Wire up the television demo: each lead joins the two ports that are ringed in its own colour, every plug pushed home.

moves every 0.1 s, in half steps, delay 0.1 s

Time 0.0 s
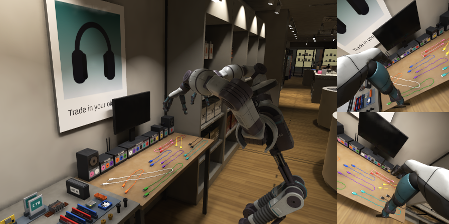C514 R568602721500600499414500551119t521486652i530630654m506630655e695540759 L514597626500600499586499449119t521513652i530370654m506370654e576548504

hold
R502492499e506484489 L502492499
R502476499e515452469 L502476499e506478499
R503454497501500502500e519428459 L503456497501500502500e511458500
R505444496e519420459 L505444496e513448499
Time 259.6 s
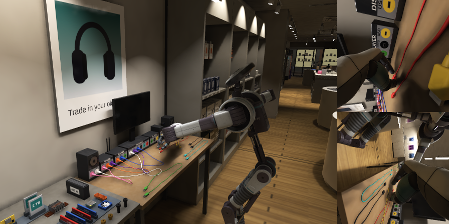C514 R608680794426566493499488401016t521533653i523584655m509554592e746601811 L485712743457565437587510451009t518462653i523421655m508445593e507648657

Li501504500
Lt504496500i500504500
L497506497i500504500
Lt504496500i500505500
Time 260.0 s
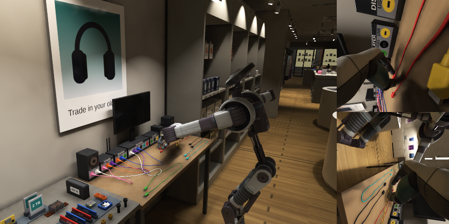C514 R608680794426566493499488401016t521533653i523584655m509554592e746601811 L485712743457565437587510451004t518459653i524424655m508445593e507648657

Lt504496501i501505500
Li501506500
Lt504495500i501507499
Lt504499500i501507500
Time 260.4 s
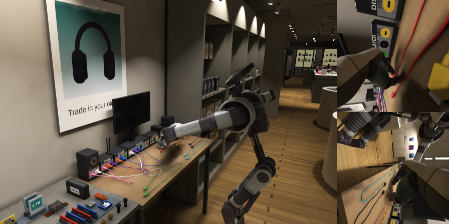C514 R608680794426566493499488401016t521533653i523584655m509554592e746601811 L485712743457565437587511451001t518457653i524427656m508445593e507648657

Lt504492498i501509497m501500499
Lt504486496i502514495m501501496
Lt505481494i503518492
Lm500500496
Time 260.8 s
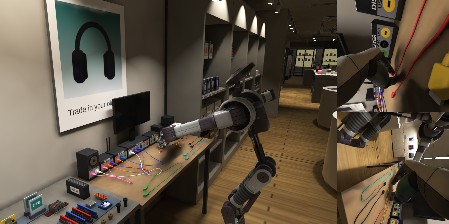C514 R608680794426566493499488401016t521533653i523584655m509554592e746601811 L485712743457565438587511451000t518456653i524429656m509446592e507648657

Li503520493m500500496
Lm500500496
Lm500500496
hold
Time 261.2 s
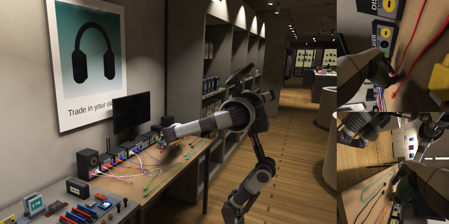C514 R608680794426566493499488401016t521533653i523584655m509554592e746601811 L485712743456565438587511451000t519454653i524428656m509446586e507648657

L501504497m500500496
L500486496499502498500
L500462496499506498500m500500496
L497436493500518500500t504485496i503517494m500499497e477454466
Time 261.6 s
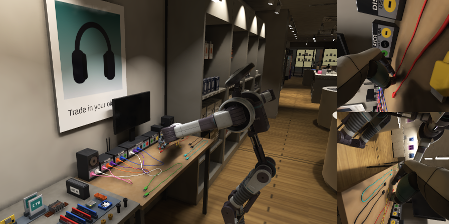C514 R607680794426567492499488401016t521533653i523584655m509554592e746601811 L485710743456565438586511450000t518455653i524429656m509446582e507648656

L497428488500530500500t503490497i502511496e471442447
L497438484500542500500t503491498m500499498e469444428
L497458482500548500500t503489497i502512496m500499499e473450413
L494474481500550500500t504487496i502514495e479456407
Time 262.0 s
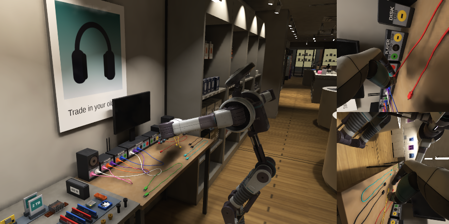C514 R608680794426566492499488401016t521533653i523584655m509554592e746601811 L484697741442565451571511430000t518456653i524429655m509445579e501637646

L493480483500550500500t504485496i502515495e484458402
L494492481499550498500t504483495i503517494e491466399
L492492482500552500500t504482494i503518493e496464395
L490498482502552499500e500466395
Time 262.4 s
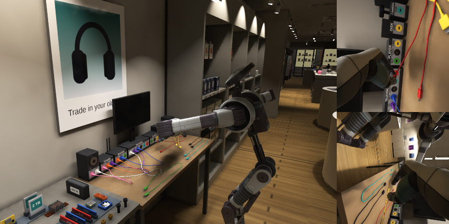C514 R607680794426566493499488401016t521533653i523584655m509554592e746600811 L482693738427565478537510408000t518455653i525429655m509444578e497626621

L489504481502552499500e506470397
L488504481500552500500
L484504483500552500500
L481508486499552498500
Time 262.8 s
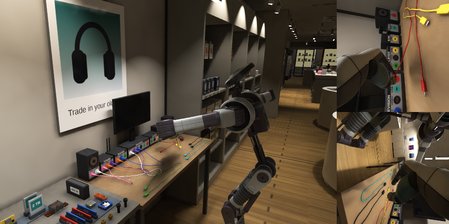C514 R608680794426566493499488401016t521533653i523584655m509554592e746601811 L479693736424565506500510401000t518455653i524429655m509444578e499620601

L476512489499552498500e515468435
L467514495502550499500e511468454
L462520499501548497500e506474473
L456530504499540498500e500486496
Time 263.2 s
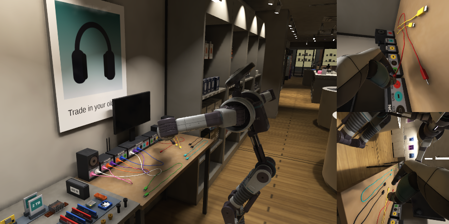C514 R608680794426566493499488401016t521533653i523584655m509554592e746601811 L474696735432565533465510407000t518455653i524429655m509444578e502615591

L451528513500530500500
L459528516499518498500
L471522515t504488497i502513496
L484510509t503492498i501509497
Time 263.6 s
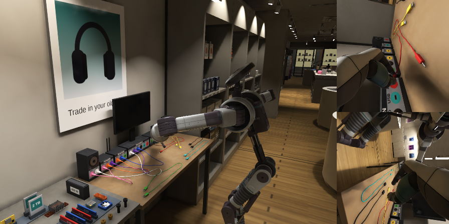C514 R607680794426567493499488401016t521533653i523584655m509554592e746601811 L465702738437565543452511413000t518455653i524429655m509444578e500615595

L496504502500500500500
hold
hold
hold
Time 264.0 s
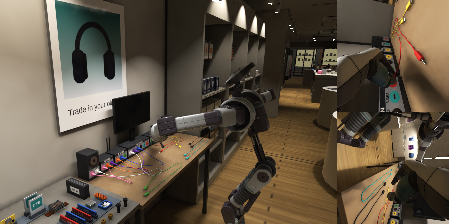C514 R608680794426566493499488401016t521533653i523584655m509554592e746601811 L465702739437565543452511413000t518456653i524429655m509444578e500615595

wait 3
Lt503491498i502510497
L496500502t503490497i502511497
L492498501499498498500
L490498502t503489497
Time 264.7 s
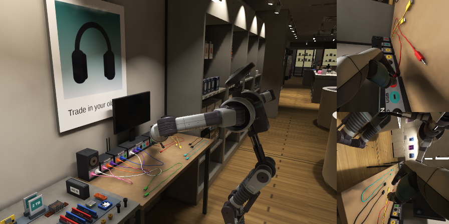C514 R608680794426566493499488401016t521533653i523584655m509554592e746601811 L464702739437566542452511413000t519456653i525429656m509444578e500615596

hold
L496502502
L496500500
hold
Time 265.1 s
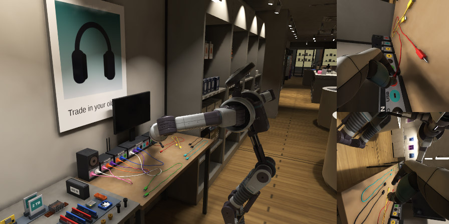C514 R608680794426566493499488401016t521533653i523584655m509554592e746601811 L463702739438566542453511412000t519455653i525429656m509444578e500614596

L498500501
L499500503
L496500502
hold
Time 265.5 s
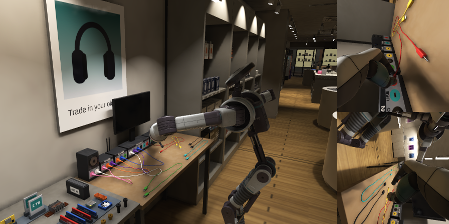C514 R608680794426566493499488401016t521533653i523584655m509554592e746601811 L463702739438566542453511412000t519455653i525429656m509444578e500614597

L497502503
hold
L496500500t502489497i502513496
L494500501t502487496i502515495
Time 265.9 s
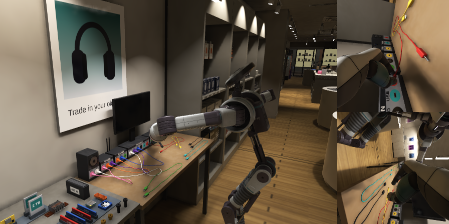C514 R608680794426566493499488401016t521533653i523584655m509554592e746601811 L462702740438566542453511413000t519455653i525429656m509444578e500614597

L495500504t502485495i502517494
L496502506t503483494i503518493
L493502505t503481494i504520492
L491502504t503479493i504522491
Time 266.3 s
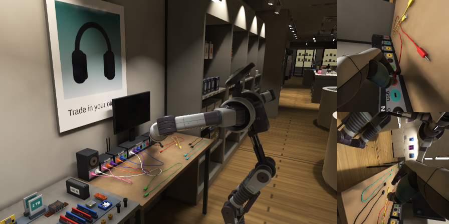C514 R608680794426566493499488401016t521533653i523584655m509554592e746601811 L462702740438566542453511412000t519455653i525430655m509444578e500614597

L489500505
L492502506500502500500
L492502506i502521492
hold
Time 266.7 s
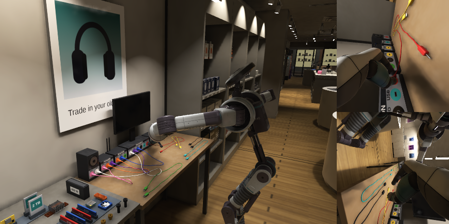C514 R608680794426566493499488401016t521533653i523584655m509554592e746601811 L461702740438566542453511413000t519455653i526430655m509444578e499614598

L500502500
L501502502
L499502503
hold
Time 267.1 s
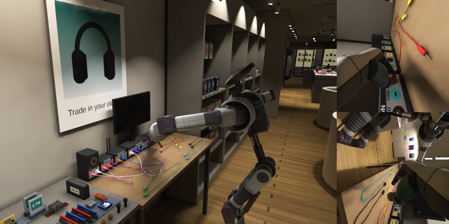C514 R608680794426566493499488401016t521533653i523584655m509554592e746601811 L461702740438566542452511413000t518455653i524430655m509444578e499614598

hold
hold
Lt505476492i504525490
L496502506t506470488i506530486
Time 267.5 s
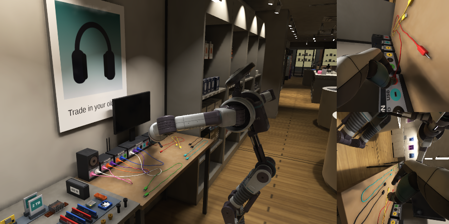C514 R608680794426566493499488401016t521533653i523584655m509554592e746601811 L461702740438566542452511413000t518455653i524430655m509444578e499614598

L492502508i506531486
L489502509t506470488
L484502509500502500500
L482504510500504500500
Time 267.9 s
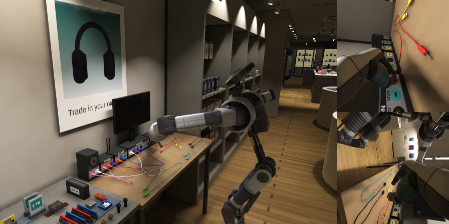C514 R608680794426566493499488401016t521533653i523584655m509554592e746601811 L460702741438566542452511413000t518455653i524430655m509444578e499614599

L481504511500504500500
L482502510500504500500
L479504511
L475504513500502500500
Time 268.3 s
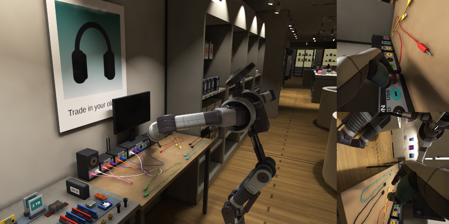C514 R608680793426566493499488401016t521533653i523584655m509554592e746601811 L459702741439566544450511414000t519455653i524430655m509444578e499613600

L497504503500500500500
L498502505500498500500
hold
hold
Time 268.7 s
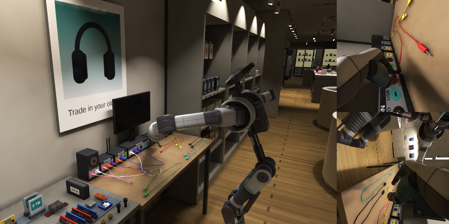C514 R607680794426566493499488401016t521533653i523584655m509554592e746601811 L460702741439567543450511414000t518455653i524430655m509444578e499613600

hold
hold
L498502501500500500500
hold
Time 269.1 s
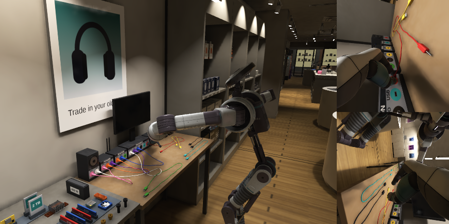C514 R608680794426566493499488401016t521533653i523584655m509554592e746601811 L460702741439567543450511414000t518455653i524430655m509444578e499613600

hold
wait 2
L500500500
hold
hold
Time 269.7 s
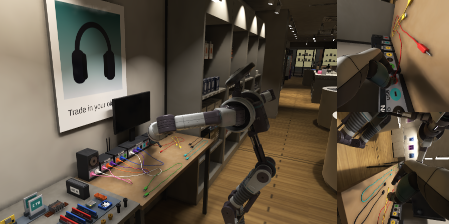C514 R608680794426566493499488401016t521533653i523584655m509554592e746601811 L460702741439567543451511414000t518455653i524430655m509444578e499613599

hold
L499500503500500500500t505480493i504521492
L496500506t501495499i501505499
L494498507t500501500i500499500
hold
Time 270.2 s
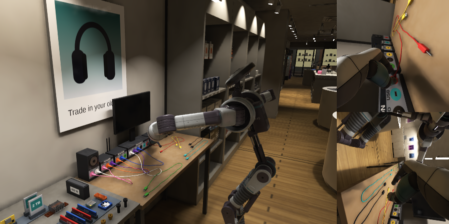C514 R608680794426566493499488401016t521533653i523584655m509554592e746601811 L460702741439567543451511414000t518456653i525429656m509444578e499613599

L495500504501500502500t499501500i499499500
hold
Lt500502499i499496499
Lt501506499i499493499m500501505
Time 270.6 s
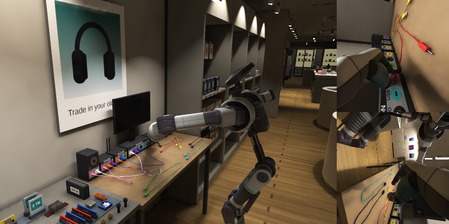C514 R607680794426567493499488401016t521533653i523584655m509554592e746601811 L459702742438566543451510414002t518458653i524428656m509444578e499613600

Lt503511499i499490499
Lt503510500i499491500m500501510
Lt502505501m500500506
Lm500499505
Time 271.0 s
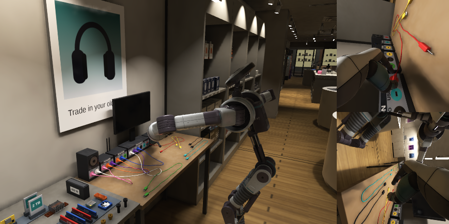C514 R608680794426566493499488401016t521533653i523584655m509554592e746601811 L459702742438566543451511414017t521468653i523417655m509445587e499613600

L500500500m500500503
Lm500500503
L504494500500498500500
L516476497499492498500m499500502
L532460497499482498500m499500502
